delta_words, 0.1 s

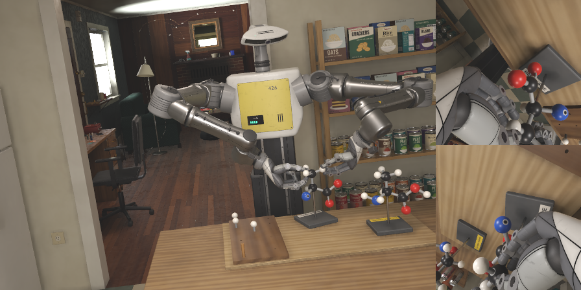R 248 463 1667, 98 -6 -21, 5 100 -7, 12, tips 16 36 134, 26 65 135, 7 65 135, -11 43 70. L 322 446 1654, -95 27 13, -30 -74 -61, 12, tips 16 -35 134, 26 -63 135, 6 -63 135, -11 -47 60. Base. Camera 648, -2 19 98, 99 12 0

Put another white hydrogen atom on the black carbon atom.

R right 0 open 1t500499500i500500500m500500500r500500501 L right 0 tipaway 0 close 12t501485496i499507498m500508497r500500500 B500500500
